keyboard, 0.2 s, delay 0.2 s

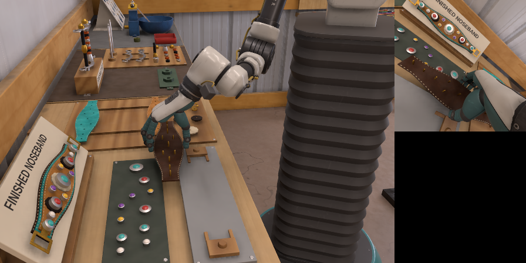R -73 451 806, 0 100 0, -99 0 -12, 70, tips 15 5 125, 21 91 126, 4 91 125, -13 89 122, -27 87 109. Base. Camera 498, 0 46 89, 100 0 0

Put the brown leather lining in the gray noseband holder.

> d22 f2 s32 x14
